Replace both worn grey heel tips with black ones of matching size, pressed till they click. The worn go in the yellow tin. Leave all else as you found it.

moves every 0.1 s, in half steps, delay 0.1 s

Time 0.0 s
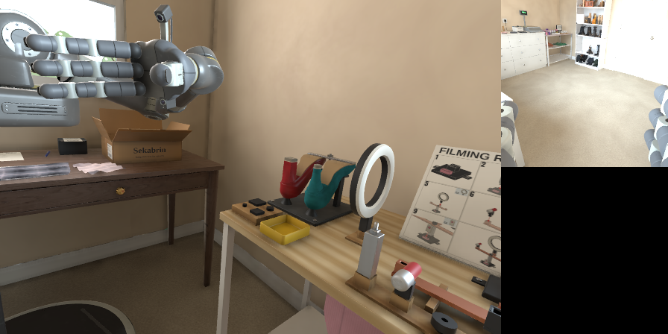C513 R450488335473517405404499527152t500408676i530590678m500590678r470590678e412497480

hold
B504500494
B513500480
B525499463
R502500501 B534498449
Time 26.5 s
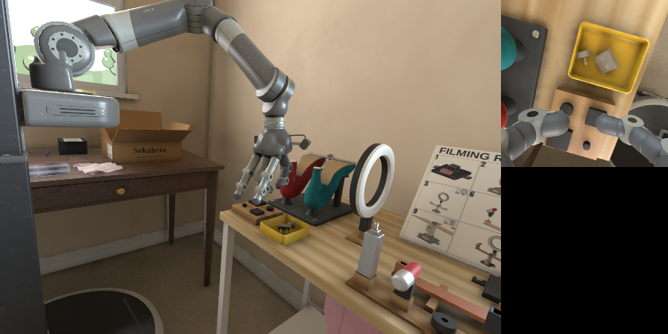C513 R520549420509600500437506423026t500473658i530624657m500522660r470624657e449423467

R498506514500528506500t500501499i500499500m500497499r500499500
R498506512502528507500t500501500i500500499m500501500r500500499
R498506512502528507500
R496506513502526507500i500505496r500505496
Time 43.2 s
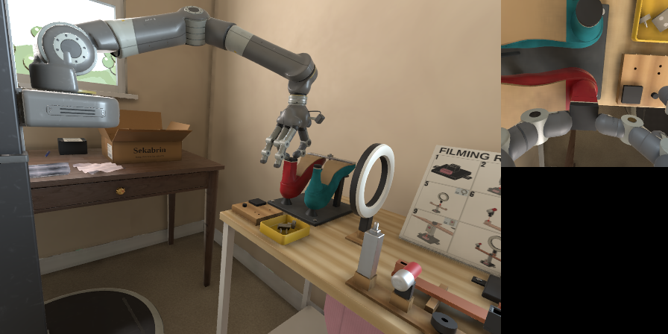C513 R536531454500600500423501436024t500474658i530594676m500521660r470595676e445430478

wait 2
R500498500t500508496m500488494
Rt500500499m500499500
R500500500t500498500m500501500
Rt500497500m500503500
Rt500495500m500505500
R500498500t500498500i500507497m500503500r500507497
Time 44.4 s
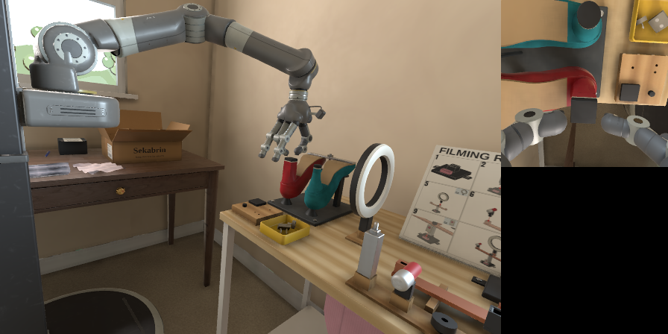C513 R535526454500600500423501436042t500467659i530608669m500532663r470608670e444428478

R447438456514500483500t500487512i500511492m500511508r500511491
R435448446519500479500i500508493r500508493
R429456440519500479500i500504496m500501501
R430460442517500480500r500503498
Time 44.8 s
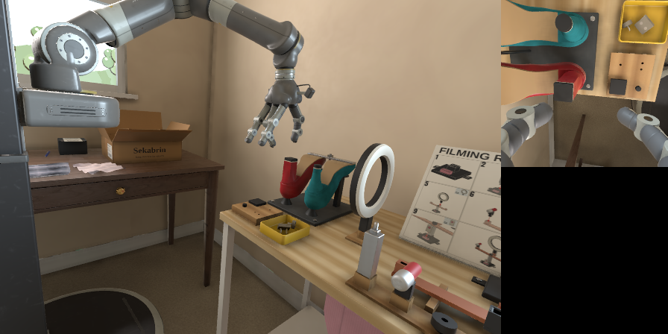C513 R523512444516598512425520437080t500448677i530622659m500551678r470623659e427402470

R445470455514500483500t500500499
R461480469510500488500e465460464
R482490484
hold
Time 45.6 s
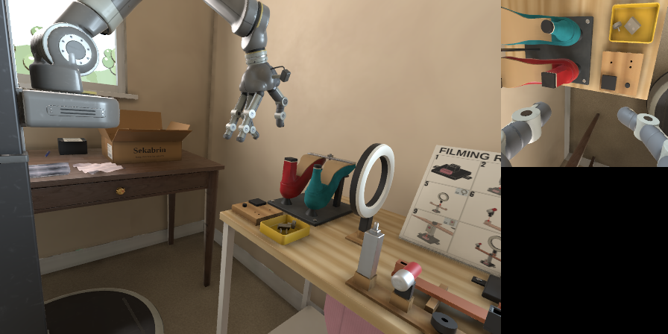C513 R512506435527594521428534440080t500448676i530624657m500551678r470625657e419392462

hold
hold
hold
hold
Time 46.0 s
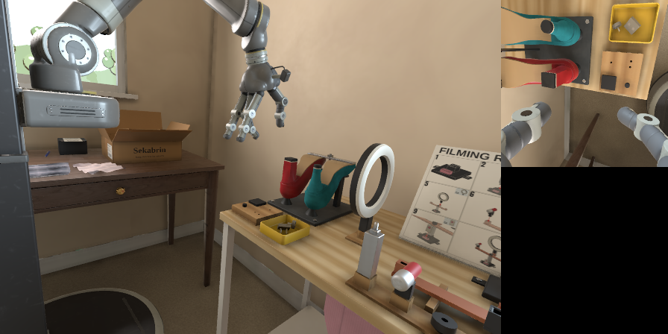C513 R512506435527594521428534440080t500448676i530624657m500551678r470625657e419392462

hold
hold
hold
hold
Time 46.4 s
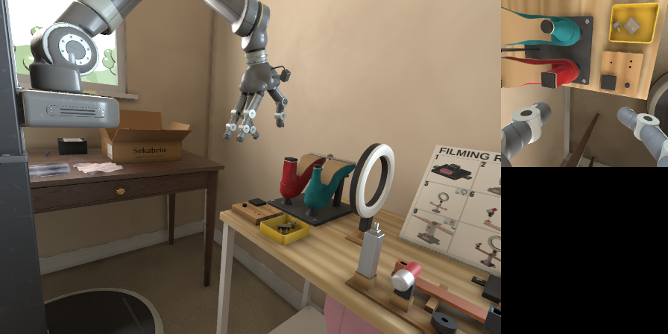C513 R512506435527594521428534440080t500448676i530624657m500551678r470625657e419392462

done
